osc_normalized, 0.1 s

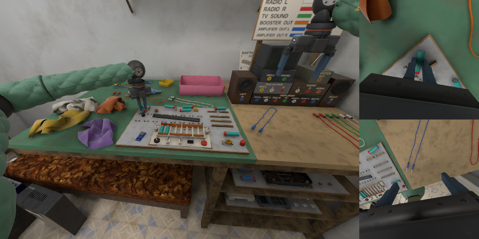R 727 -305 1087, 0 0 -100, 0 -100 0, 110. L 752 362 852, 0 0 -100, 70 -71 0, 17. Base. Camera 148 19 1229, 80 17 -57, 21 -98 0

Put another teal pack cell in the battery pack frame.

[0.002, 0.002, 0.000, 0.000, 0.000, 0.000, -1.00, -0.005, -0.007, 0.069, 0.000, 0.000, 0.000, 1.00, 0.000, 0.000, 0.000]
